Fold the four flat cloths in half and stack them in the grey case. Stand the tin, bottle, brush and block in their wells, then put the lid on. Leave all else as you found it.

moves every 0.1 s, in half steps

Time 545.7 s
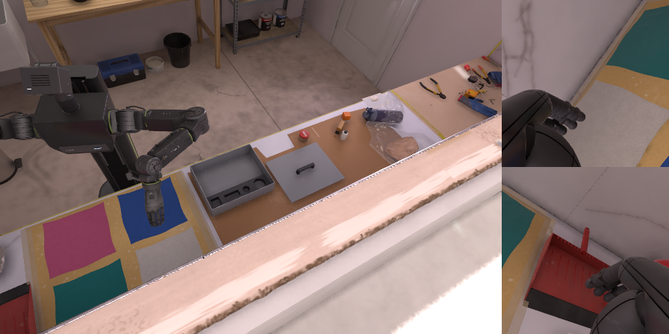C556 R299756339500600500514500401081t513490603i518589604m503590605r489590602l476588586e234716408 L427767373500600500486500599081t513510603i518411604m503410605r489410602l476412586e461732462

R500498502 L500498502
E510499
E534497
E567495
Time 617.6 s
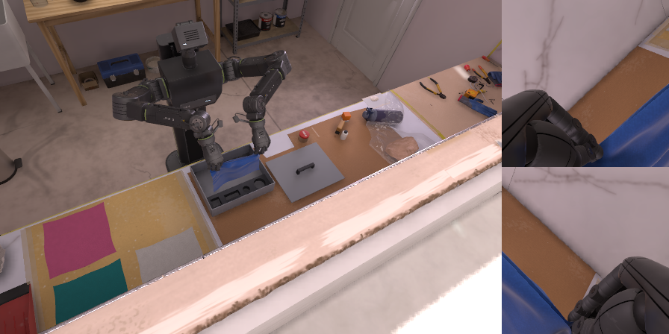C556 R486749417503600502551500414000t511536603i518541605m502543606r489538602l477540591e398708454 L525750437497600499458500591000t513458603i518460605m503460604r489462602l476460592e547707529

R498534499 L501538498e504510493
R496536503 L500538500e503510495
R497538505e500510496 L498538504e505510496
R497538505e500508496 L499540506e506512496
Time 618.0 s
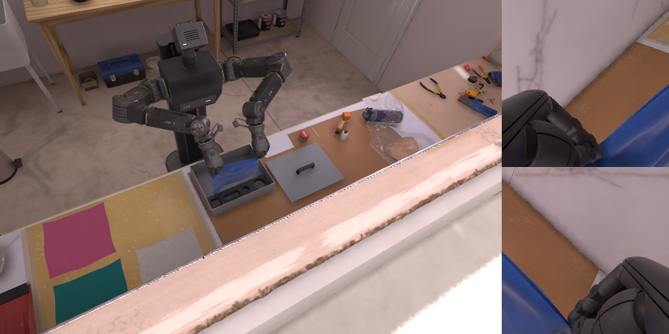C556 R485756417503600501551500414000t511536603i518541605m502543606r489538602l477540591e398710453 L525757437497600499458500591000t513458603i518460605m503460604r489462602l476460592e547709528

R496534507 L498538508
R494528512 L496534512
R489524517 L493528514
R486520527 L488524523
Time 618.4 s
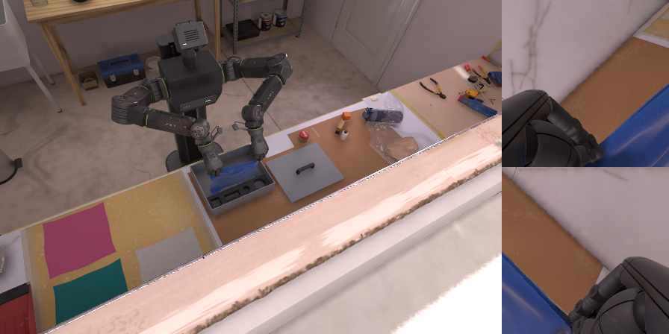C556 R485761418503600501551500414000t511536603i518541605m502543606r489538602l477540591e397711453 L524762438497600499458500591000t513458603i518460605m503460604r489462602l476460592e549711529

R482518531 L485520530
R481518533 L483520534
R482520531 L483520534
R485522530 L484522532
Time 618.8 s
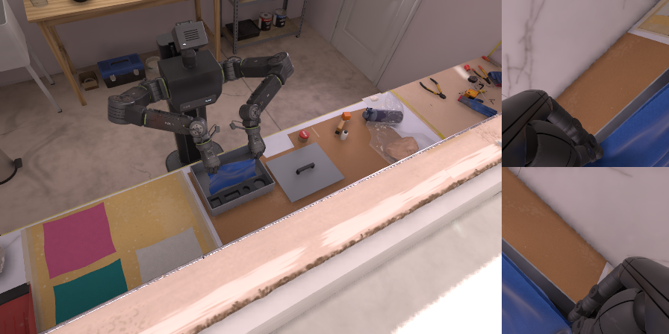C556 R482764423503600501551499414000t511536603i518541605m502543606r489538602l477540591e393711453 L521766443497600499458500591000t513458603i518460605m503460604r489462602l476460592e550711531

R485522529 L485522530500500500500
R485520524 L486522527
R486520522 L489520526
R490516520 L491518522e502500505
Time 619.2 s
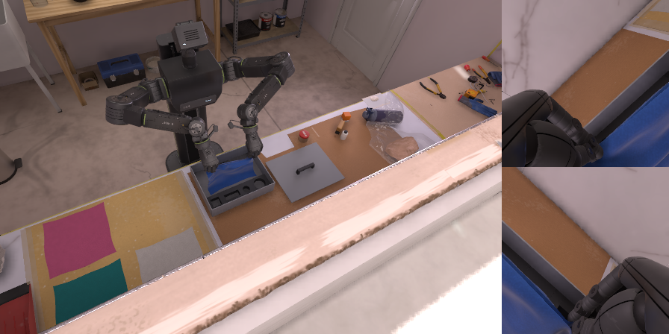C556 R480767427503600501551500414000t511536603i518541605m502543606r489538602l477540591e391712452 L519769447497600498458500591000t513458603i518460605m503460604r489462602l476460592e552711532

R492514516e497500501 L493516519
R493512514e497498501 L493512514
R493508510e497498501 L495508511
L496506507
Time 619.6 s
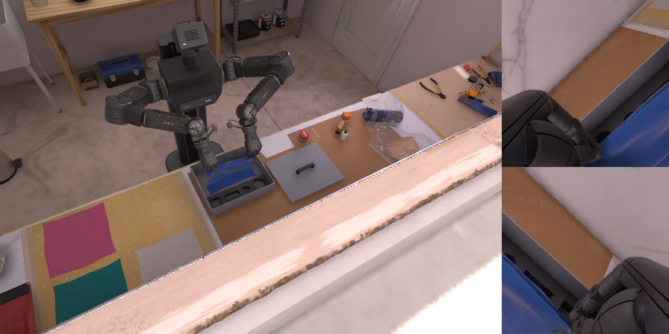C556 R479770429503600501551500414000t511536603i518541605m502543606r489538602l477540591e391712453 L518772449497600498458500591000t513458603i518460605m503460604r489462602l476460592e552711533

hold
hold
hold
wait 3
R497502505 L499502506
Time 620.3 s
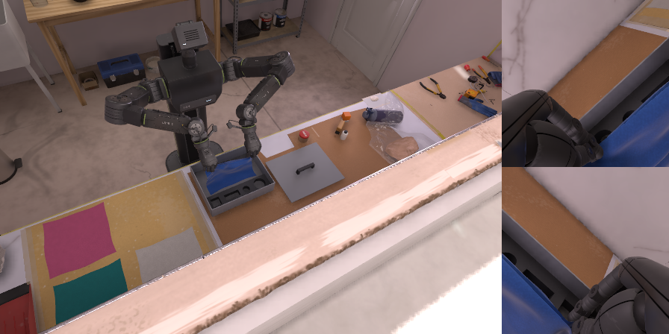C556 R479770429503600502551500414000t511536603i518541605m502543606r489538602l477540591e390712453 L518772449497600499458500591000t513458603i518460605m503460604r489462602l476460592e552711533

R495506509 L497506510
R493512514 L495510515
R490516520 L492514521
R488522523 L490520524
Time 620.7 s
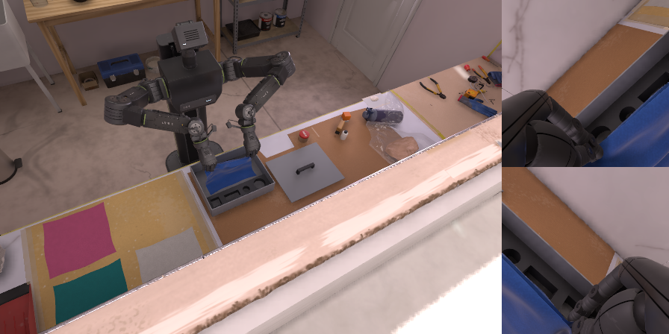C556 R478772431503600501551500414000t511536603i518541605m502543606r489538602l477540591e390712453 L517774451497600498458500591000t513458603i518460605m503460604r489462602l476460592e552712533

R486524527500498500500 L488524528
R485528529 L487528529
R485530529 L487528529
R483530529 L486528531
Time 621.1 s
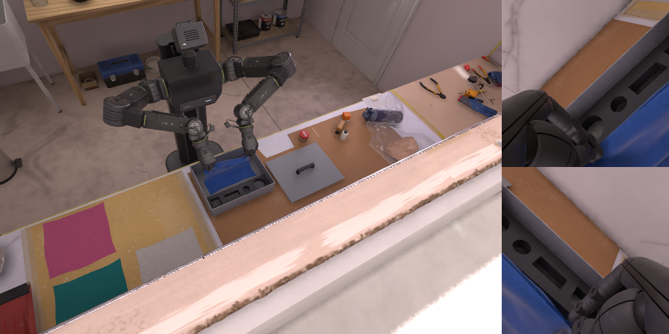C556 R476777436503600501551500414000t511536603i518541605m502543606r489538602l477540591e388714452 L515779456497600498458500591000t513458603i518460605m503460604r489462602l476460592e553713534

R483530529 L485528533
R483532529 L484528532
R485532530e497506496 L485530530e503506499
R486534527e500508496 L485530529e502506496
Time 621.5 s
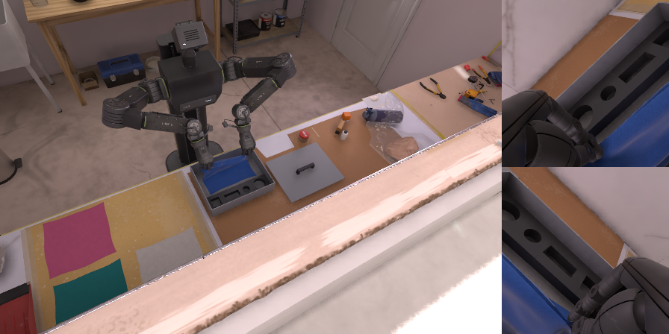C556 R473782440503600501551500414000t511536603i518541605m502543606r489538602l477540591e387715451 L513784461497600498458500591000t513458603i518460605m503460604r489462602l476460592e554714534

R489534521e503510495 L489532526e503508495
R492536516e505514491 L490534520e502512492
R495538509e507516490 L493536514
R497536505 L495536509
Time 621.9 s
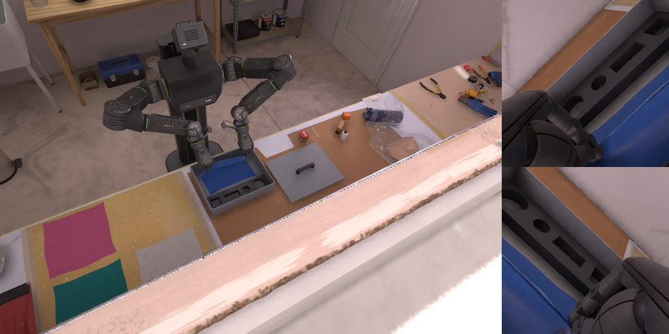C556 R472787442503600501551500414000t511536603i518541605m502543606r489538602l477540591e388717450 L511789463497600498458500591000t513458603i518460605m503460604r489462602l476460592e555716533

R498534504 L496532507
R498528504 L499528506
R498522504 L500520504
hold
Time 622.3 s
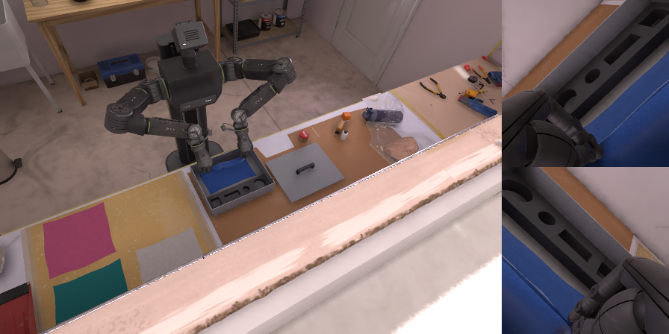C556 R472793442503600502551500414000t511536603i518541605m502543606r489538602l477540591e389720449 L511794464497600499458500591000t513458603i518460605m503460604r489462602l476460592e555718532

L499506502
hold
hold
hold
R499500497 L503498499
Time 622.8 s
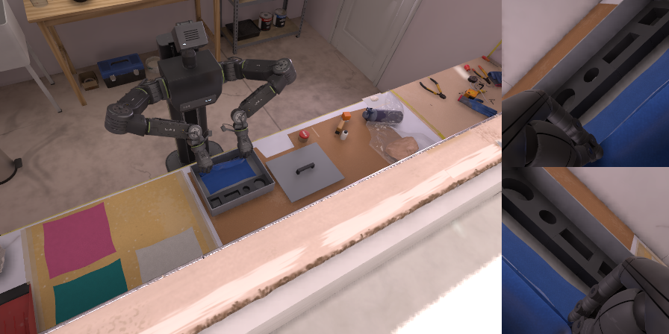C556 R472793442503600502551500414000t511536603i518541605m502543606r489538602l477540591e389720449 L511795464497600499458500591000t513458603i518460605m503460604r489462602l476460592e555719531

R500502496 L504500497
R502504492 L505500494
R505504489 L505502489
R507506486 L508502484
